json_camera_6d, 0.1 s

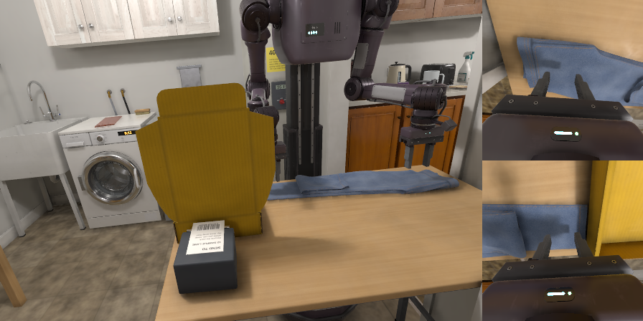R 94 61 906, 9 93 35, -99 11 -5, 46. L 568 9 869, 8 93 35, -99 11 -5, 50. Base. Camera 436, -8 -93 -35
{"right": {"position": [0.094, 0.061, 0.906], "rotation": [0.083, 0.348, -0.934, -0.993, 0.112, -0.047], "gripper": 0.046}, "left": {"position": [0.568, 0.009, 0.869], "rotation": [0.086, 0.341, -0.936, -0.993, 0.109, -0.052], "gripper": 0.050}, "base": [0.000, 0.000, 0.000]}

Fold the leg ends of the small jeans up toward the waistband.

{"right": {"position": [0.086, 0.069, 0.909], "rotation": [0.094, 0.348, -0.933, -0.992, 0.115, -0.057], "gripper": 0.046}, "left": {"position": [0.568, 0.009, 0.869], "rotation": [0.086, 0.341, -0.936, -0.993, 0.109, -0.052], "gripper": 0.050}, "base": [0.000, 0.000, 0.000]}
